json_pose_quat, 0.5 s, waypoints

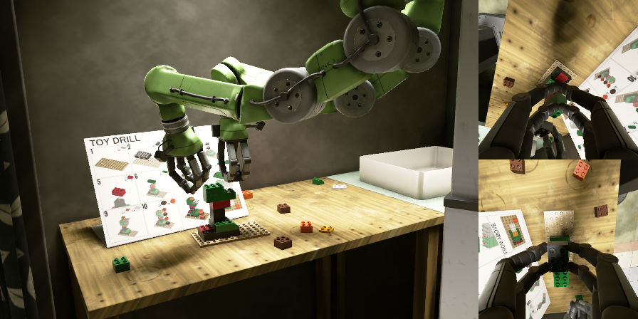R 469 45 164, -1 0 -100, -86 51 0, 25, tips 18 -21 145, 18 20 145, -18 21 145, -18 -20 145. L 491 173 163, 3 -32 -95, 99 12 -1, 0, tips 18 7 146, 18 -6 147, -18 -5 146, -18 8 146. Base. Camera -233 901 427, 61 -77 -20, -79 -62 -4
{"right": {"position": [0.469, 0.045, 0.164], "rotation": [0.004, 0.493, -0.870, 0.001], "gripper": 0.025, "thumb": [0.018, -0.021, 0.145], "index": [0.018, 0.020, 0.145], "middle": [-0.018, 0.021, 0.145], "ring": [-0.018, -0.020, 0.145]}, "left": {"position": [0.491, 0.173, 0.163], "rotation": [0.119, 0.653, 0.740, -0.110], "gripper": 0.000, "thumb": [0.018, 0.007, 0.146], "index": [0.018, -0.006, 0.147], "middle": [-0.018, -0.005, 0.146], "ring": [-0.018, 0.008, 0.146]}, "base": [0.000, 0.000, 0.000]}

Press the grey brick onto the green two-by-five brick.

{"right": {"position": [0.469, 0.054, 0.151], "rotation": [0.000, 0.495, -0.869, -0.002], "gripper": 0.011, "thumb": [0.018, 0.000, 0.136], "index": [0.018, -0.012, 0.129], "middle": [-0.018, -0.012, 0.129], "ring": [-0.018, 0.012, 0.129]}, "left": {"position": [0.508, 0.132, 0.168], "rotation": [0.113, 0.822, 0.527, -0.183], "thumb": [0.018, 0.004, 0.145], "index": [0.018, -0.002, 0.145], "middle": [-0.018, 0.000, 0.144], "ring": [-0.018, 0.004, 0.144]}}
